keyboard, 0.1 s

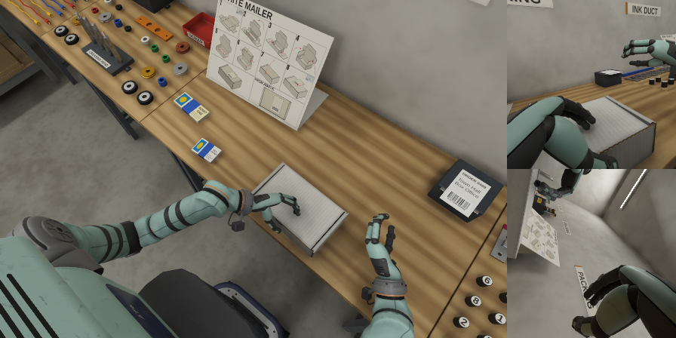R 241 669 204, 48 15 86, -59 -67 45, 27, tips 13 19 104, 18 59 106, 4 58 105. L 25 751 245, 52 74 -43, -76 16 -63, 52, tips 15 -7 105, 17 -71 105, 4 -71 105. Base. Camera 1678, -7 88 47, 100 8 0

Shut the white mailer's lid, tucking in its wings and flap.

R> d7 r3 w1 i1 e1 l3 L> x1
